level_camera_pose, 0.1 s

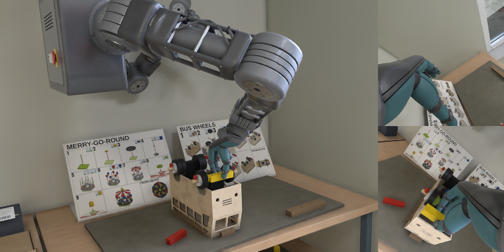R 75 371 1123, 0 100 4, -53 -4 85, 14, tips 15 32 124, 23 62 125, 7 61 125, -10 42 56. L 79 37 1456, 0 100 0, -89 0 -45, 96, tips 15 12 123, 21 -106 124, 4 -106 125, -13 -107 122. Base. Camera 589, -1 19 98, 100 6 0
R519593531500600504447496585014t500500500i500500500m500500500r500500500 L520509614500600500411500455096t500500500i500500500m500500500r500500500 B500500500

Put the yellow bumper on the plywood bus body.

R522597532500600504447496585000t501511497i500496499m499494497
